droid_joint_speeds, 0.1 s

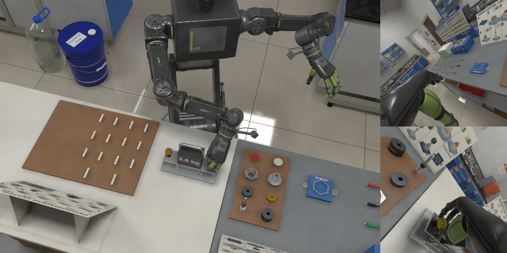R joints 80 2 -81 63 37 -101 72, 598 -38 98, -11 -26 -96, 93 -38 0, 18, tips 8 27 123, 23 62 125, -1 59 125, -10 43 56, -22 42 51. L joints 13 83 16 134 55 -96 63, 400 421 270, 22 13 -97, -83 -49 -26, 96, tips 15 12 123, 21 -106 124, 4 -106 125, -13 -107 122, -28 -104 102. Torso joints 423. Base. Camera 1349 -258 1510, -55 9 -83, 13 99 2

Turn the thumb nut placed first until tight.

[0.00, -0.01, 0.00, -0.02, 0.00, 0.00, 0.00, 0.97, -0.031, -0.083, 0.062, 0.008, 0.047, 0.017, -0.010, 0.037, 0.025, 0.000, 0.000, 0.000, 0.000, 0.000, 0.000, -0.01, -0.02, 0.01, -0.01, -0.01, 0.00, -0.02, 0.00, 0.000, 0.000, 0.000, 0.000, 0.000, 0.000, 0.000, 0.000, 0.000, 0.000, 0.000, 0.000, 0.000, 0.000, 0.000, 0.000, 0.000, 0.000, 0.00]
